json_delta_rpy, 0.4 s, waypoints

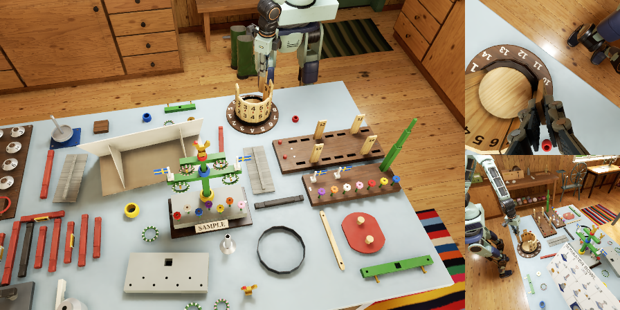R 330 -233 154, 0 0 -100, -78 63 0, 9. Base. Camera 1403 -585 1108, -57 12 -81, 20 98 0

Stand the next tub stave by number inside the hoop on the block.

{"arm": {"position": {"x": 9.7, "y": -11.0, "z": -4.0}, "rotation": {"roll": -0.3, "pitch": -0.2, "yaw": 0.0}, "grip": 0.01}, "base": {"forward": -0.1, "left": 0.0, "turn_left": 0.0}}
